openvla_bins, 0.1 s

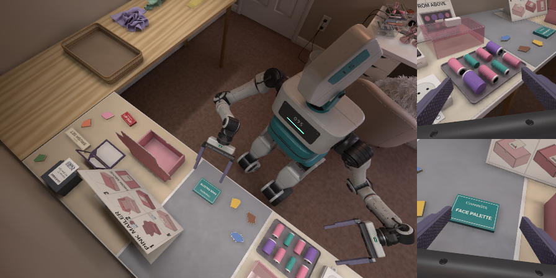R 0 162 1099, -39 88 26, -88 -44 18, 128. L 517 439 962, -92 29 28, -22 -94 26, 128. Base. Camera 1132, 6 -48 -88

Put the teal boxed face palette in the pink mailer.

131 136 125 129 133 132 255 128 128 128 128 128 128 255 128 128 128
